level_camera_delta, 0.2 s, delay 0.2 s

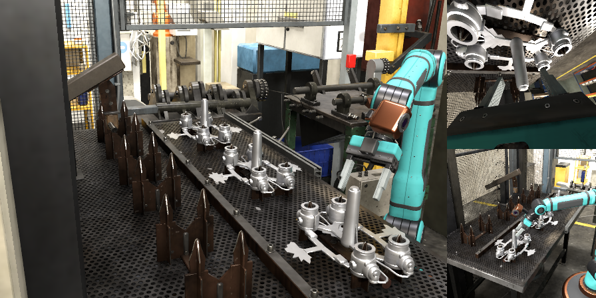R 313 436 1027, -39 79 -47, 76 0 -64, 75. Camera 1480, 0 31 95, 100 -1 0

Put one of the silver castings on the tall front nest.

R480547476500500500500
